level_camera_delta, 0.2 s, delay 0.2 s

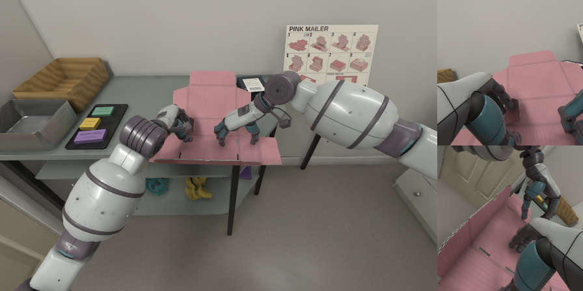R 69 501 515, 4 98 18, -100 3 4, 90, tips 21 3 153, 30 113 155, 6 113 155. L -115 472 540, 34 86 38, 27 30 -92, 48, tips 21 -24 153, 30 -92 155, 5 -92 155. Base. Head 0 46. Camera 528, 0 71 70, 100 0 0

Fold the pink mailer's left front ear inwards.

R503515501500501494498t500500500i501495501m500500500 L457498490489524478499t499500500i500501500 B500500500 E500499
